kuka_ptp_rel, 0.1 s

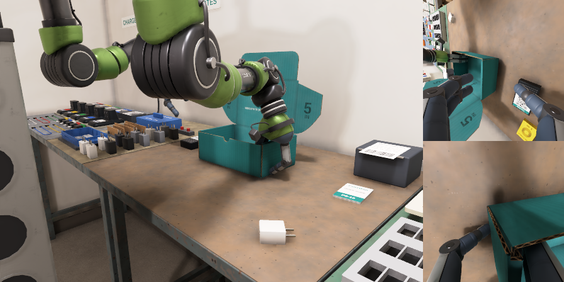R joints -20 1 89 -28 -95 -71, 461 -110 21, 6 21 -98, -3 98 20, 3, tips 0 -11 142, 12 9 145, -12 9 145. L joints 15 -2 113 0 -111 -102, 433 227 161, 3 -64 -77, -4 76 -64, 70, tips 0 44 145, 12 -43 146, -12 -43 147. Torso joints 747. Base. Camera -136 -575 299, 63 73 -26, 75 -66 -3

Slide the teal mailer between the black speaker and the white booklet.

R: PTP_REL {A1 0.03, A2 0.09, A3 -0.15, A4 0.01, A5 0.04, A6 -0.02}
R: GRIP(0.0)
R: SET_thumb({thumb_x 0.0, thumb_y -3.6, thumb_z 2.5})
R: SET_index({index_x 0.0, index_y 2.8, index_z 1.6})
R: SET_middle({middle_x 0.0, middle_y 2.7, middle_z 1.1})
L: PTP_REL {A1 -0.03, A2 0.08, A3 -0.13, A4 -0.01, A5 0.02, A6 0.03}
L: GRIP(70.9)
